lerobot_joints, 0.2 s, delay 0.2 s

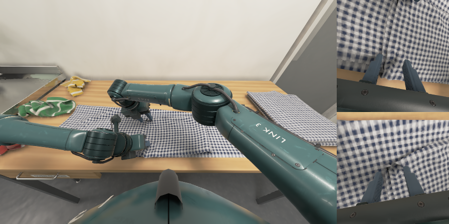R joints 86 -21 -99 48 -106 92 68, 508 111 866, 24 -28 -93, 0 -96 29, 40. L joints 84 50 -106 141 -142 69 107, 364 107 864, 49 -25 -84, 0 -96 29, 40. Torso joints 349. Base. Head 0 43. Camera 112 0 1282, 73 0 -68, 0 -100 0
{"right_j1.pos": 86.2, "right_j2.pos": -20.8, "right_j3.pos": -99.4, "right_j4.pos": 48.1, "right_j5.pos": -106.4, "right_j6.pos": 92.2, "right_j7.pos": 68.1, "right_grip.pos": 37, "left_j1.pos": 84.0, "left_j2.pos": 50.1, "left_j3.pos": -106.4, "left_j4.pos": 141.3, "left_j5.pos": -141.6, "left_j6.pos": 68.8, "left_j7.pos": 107.0, "left_grip.pos": 37, "t1.pos": 348.6, "forward.pos": 0.0, "left.pos": 0.0, "turn_left.pos": 0.0, "pan.pos": 0.1, "tilt.pos": 43.1}

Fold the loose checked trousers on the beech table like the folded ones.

{"right_j1.pos": 86.1, "right_j2.pos": -22.0, "right_j3.pos": -99.4, "right_j4.pos": 46.2, "right_j5.pos": -106.4, "right_j6.pos": 92.1, "right_j7.pos": 67.5, "right_grip.pos": 37, "left_j1.pos": 84.1, "left_j2.pos": 51.4, "left_j3.pos": -106.5, "left_j4.pos": 141.6, "left_j5.pos": -141.5, "left_j6.pos": 68.1, "left_j7.pos": 106.2, "left_grip.pos": 37, "t1.pos": 348.6, "forward.pos": 0.0, "left.pos": -0.2, "turn_left.pos": 0.0, "pan.pos": 0.1, "tilt.pos": 43.1}
